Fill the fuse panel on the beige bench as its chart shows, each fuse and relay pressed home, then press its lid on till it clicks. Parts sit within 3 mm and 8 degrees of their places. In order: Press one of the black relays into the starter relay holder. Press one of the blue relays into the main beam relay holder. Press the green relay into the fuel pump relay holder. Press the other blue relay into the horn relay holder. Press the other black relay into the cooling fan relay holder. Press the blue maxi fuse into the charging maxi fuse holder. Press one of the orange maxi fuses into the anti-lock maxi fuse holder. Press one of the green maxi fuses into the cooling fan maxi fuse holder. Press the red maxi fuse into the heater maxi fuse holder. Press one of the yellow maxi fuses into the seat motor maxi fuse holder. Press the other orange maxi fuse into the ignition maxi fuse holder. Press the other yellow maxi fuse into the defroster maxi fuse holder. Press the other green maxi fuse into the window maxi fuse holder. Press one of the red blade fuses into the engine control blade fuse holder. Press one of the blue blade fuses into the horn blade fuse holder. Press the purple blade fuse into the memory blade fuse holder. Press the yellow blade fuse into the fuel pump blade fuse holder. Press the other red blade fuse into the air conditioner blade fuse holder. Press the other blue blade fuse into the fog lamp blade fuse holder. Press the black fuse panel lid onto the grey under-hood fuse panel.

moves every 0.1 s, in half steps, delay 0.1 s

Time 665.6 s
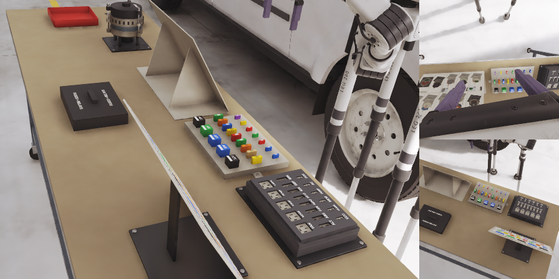C532 R560598583500600500556500417110e617576521

hold
B502502498
B507508494
B514516489
B521524484
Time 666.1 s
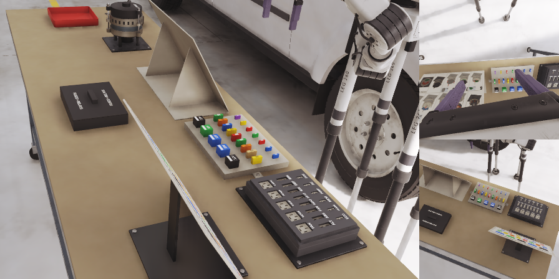C532 R559598581500600500554500416110e614576518

B526530480
B530534477
B532536475
B532537475
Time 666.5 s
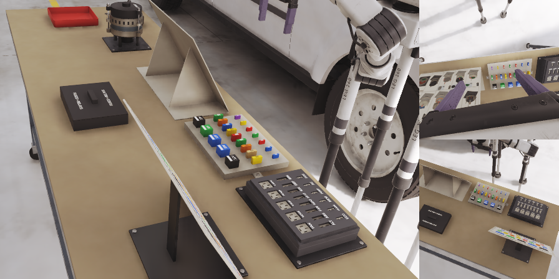C532 R553598570500600500548500412110e604576505

B531535476
B528532478
B524527481
B518520485
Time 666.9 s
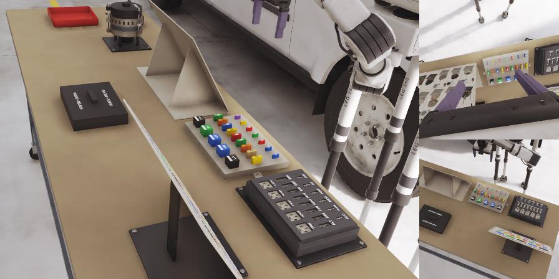C532 R547599561500600500542500409110e594576492

B511513491
hold
hold
hold
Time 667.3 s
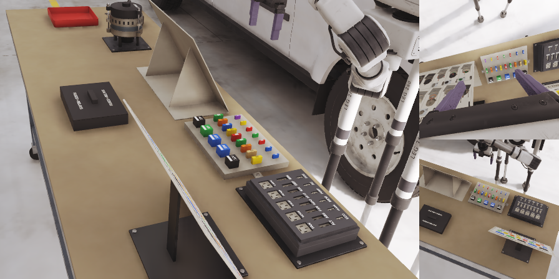C532 R546598560500600500541500409110e591576490

hold
hold
hold
hold
R482514495500500500460
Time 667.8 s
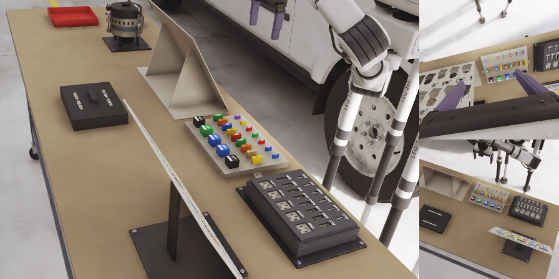C532 R546598560500600500541500409110e591576490

R463528489500500500460
R443546484500500500460
R432558480
R427568480500500500460
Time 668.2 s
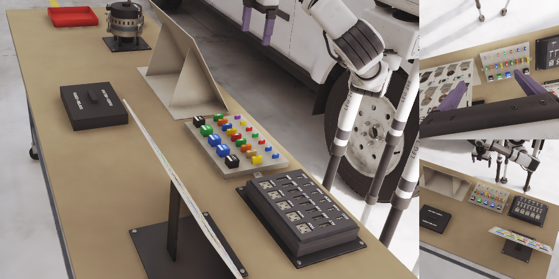C532 R537606558500600500541500409092e586581489

R427572480500500500460
R431576482499500502468
R435580482e477536497
R441586483e480538496
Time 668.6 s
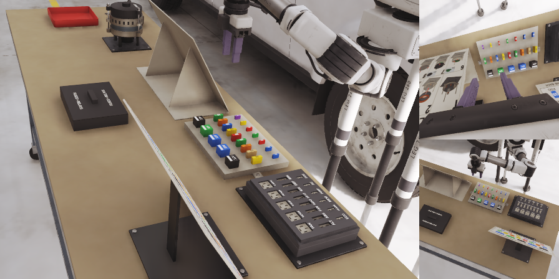C532 R520624553500600500541500409038e580590489

R447590486
R453594487
R461598489
R472598492502500501500
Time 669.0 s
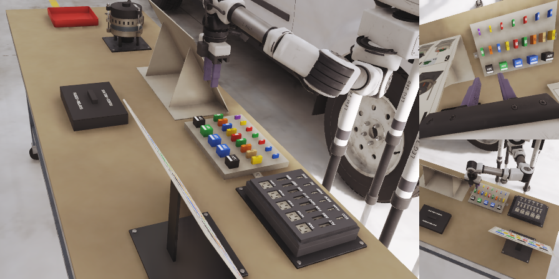C532 R510645550500600500541500409038e575600488

R482592495
R490574497
R496554500
R500528500
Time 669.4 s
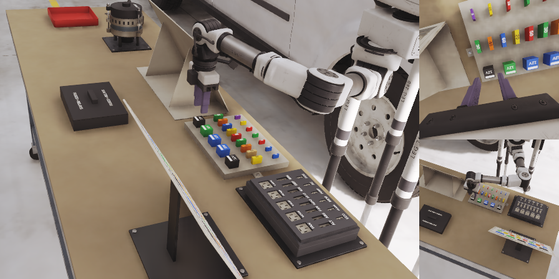C532 R507660549500600500541500409038e573609487

hold
hold
R500500500
R500502500
R500516500
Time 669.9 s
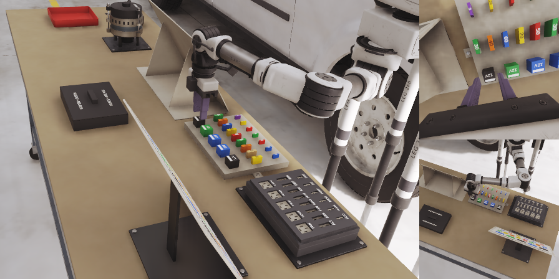C532 R507663549500600500541500409038e574609486

R498528499
R498530499
R500522500
hold
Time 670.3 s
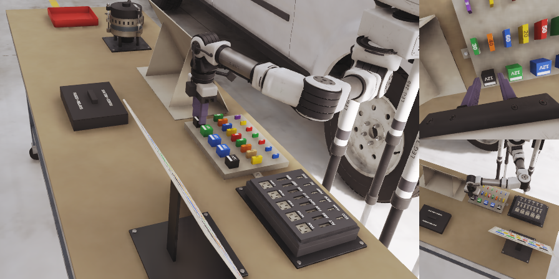C532 R507668549500600500541500409038e573612486

R500502500
R500500500500500500462
hold
hold
hold
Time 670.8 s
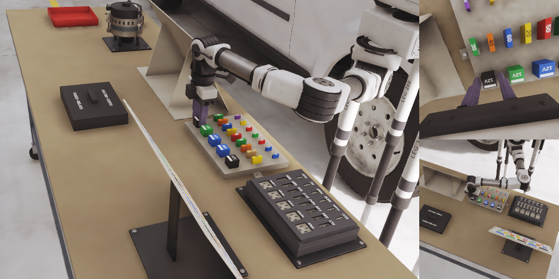C532 R507669549500600500541500409028e573612486

hold
hold
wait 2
R500478500
R502454496
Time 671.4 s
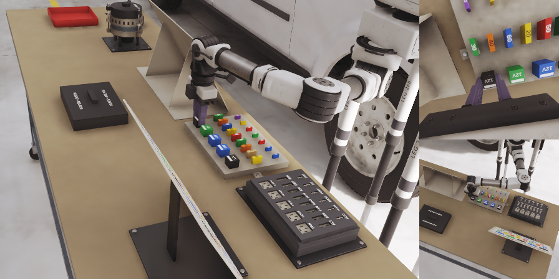C532 R507668549500600500541500409027e573611486

R509432482
R519426465
R532440440
R542464420
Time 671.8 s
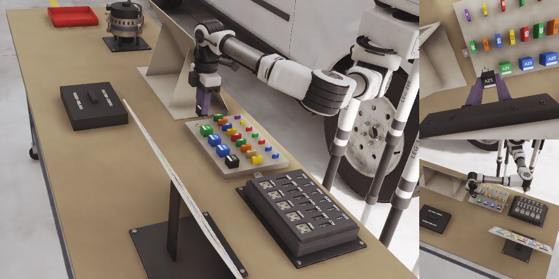C532 R510654544500600500541501409027e580605482

R546482409
R547494407
R548498408
R548500408
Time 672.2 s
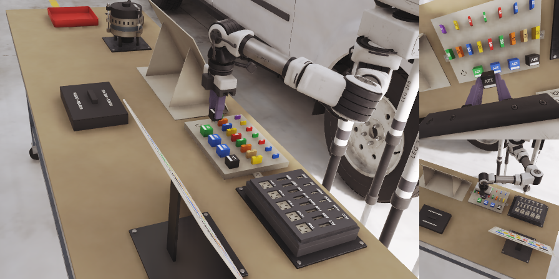C532 R521650521500600501541501409027e598606473

R548500408
R548500408
R548500408e580492485
R548500408e582472494
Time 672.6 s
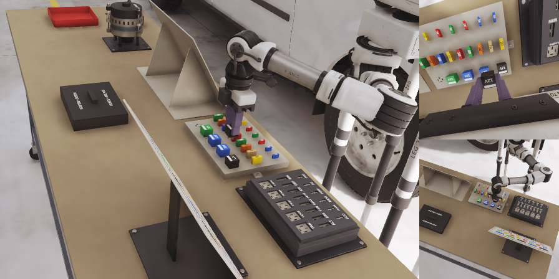C532 R531650504500600501541501409027e616607468

R549500406
R549500406
R548500408
R547500407
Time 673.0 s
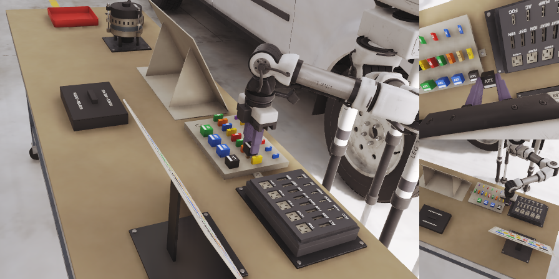C532 R541650483500600501541501409027e632606468

R547500407
R548502408
R546508411
R542514420
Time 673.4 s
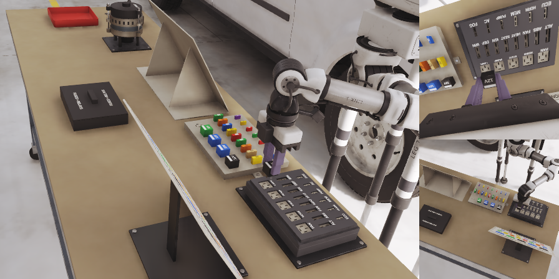C532 R552651463500600500541500409027e642609468

R529526445
R514532473
R505520491
R501506498
